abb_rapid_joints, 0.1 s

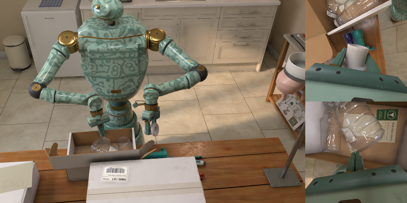R joints 63 34 -99 119 57 -85 95, 376 -79 102, 34 16 -93, 41 -91 -1, 1. L joints 71 47 -85 118 83 -95 -21, 447 182 192, 30 -3 -95, -80 53 -27, 57. Torso joints 388. Base. Camera 1565 87 1285, -78 7 -63, 8 100 1
T_ROB_R: MoveAbsJ [62.7,34.3,-98.7,118.7,57.3,-85.4,95.0], vmax, fine, tool0;
T_ROB_R: g_MoveTo 1.4;
T_ROB_L: MoveAbsJ [71.0,47.1,-84.7,118.2,82.7,-95.5,-20.9], vmax, fine, tool0;
T_ROB_L: g_MoveTo 56.6;
Set_torso [388.0];
Set_base [0.0,0.0,0.0];

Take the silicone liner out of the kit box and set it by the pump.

T_ROB_R: MoveAbsJ [64.4,29.6,-98.1,114.0,68.3,-90.0,96.8], vmax, fine, tool0;
T_ROB_R: g_MoveTo 0.0;
T_ROB_L: MoveAbsJ [68.7,50.7,-83.5,117.2,83.1,-93.9,-2.3], vmax, fine, tool0;
T_ROB_L: g_MoveTo 54.7;
Set_base [0.2,0.2,0.0];
